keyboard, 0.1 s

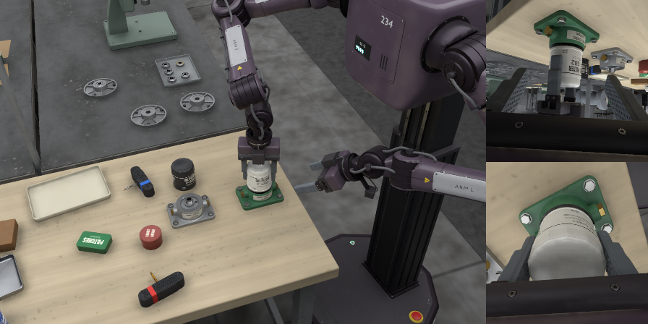R 18 979 1055, 0 100 0, 100 0 -6, 67. L 143 927 985, -71 59 39, -48 0 -88, 88. Base. Camera 1859, -2 66 75, 100 3 0

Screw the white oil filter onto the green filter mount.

R> e11 x10
